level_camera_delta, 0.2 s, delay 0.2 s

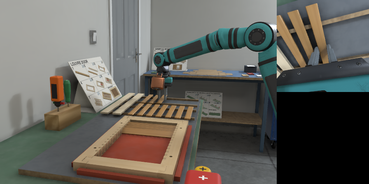R 138 343 1519, 0 100 0, 97 0 -26, 25. Camera 387, 0 20 98, 100 0 0

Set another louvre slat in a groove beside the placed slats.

R486466434511520505475
